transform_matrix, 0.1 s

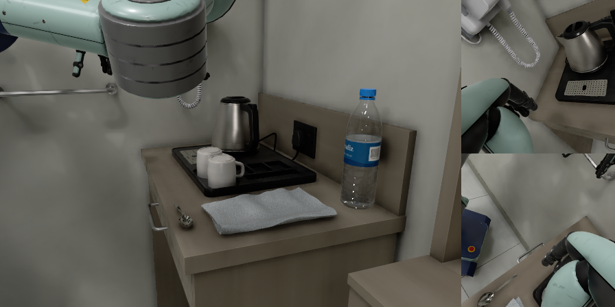R 375 -419 1084, -7 -28 -96, 37 88 -28, 72, tips 15 -12 123, 15 106 124, 6 43 74, -10 40 66. L 483 -84 1092, 0 0 -100, -100 0 0, 96, tips 15 12 123, 21 -106 124, 4 -106 125, -13 -107 122. Camera -191 -787 1135, 86 42 -27, 44 -90 0
right matrix: -0.925 0.374 -0.066 0.375 0.377 0.884 -0.277 -0.419 -0.046 -0.281 -0.958 1.084; gripper: 0.072; thumb: 0.015 -0.012 0.123; index: 0.015 0.106 0.124; middle: 0.006 0.043 0.074; ring: -0.010 0.040 0.066
left matrix: 0.001 -1.000 0.002 0.483 -1.000 -0.001 0.001 -0.084 -0.001 -0.002 -1.000 1.092; gripper: 0.096; thumb: 0.015 0.012 0.123; index: 0.021 -0.106 0.124; middle: 0.004 -0.106 0.125; ring: -0.013 -0.107 0.122

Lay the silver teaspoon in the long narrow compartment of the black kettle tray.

right matrix: -0.986 0.163 -0.034 0.374 0.166 0.948 -0.270 -0.421 -0.012 -0.271 -0.962 1.076; index: 0.016 0.106 0.124
left matrix: 0.001 -1.000 0.002 0.482 -1.000 -0.001 0.001 -0.084 -0.001 -0.002 -1.000 1.092
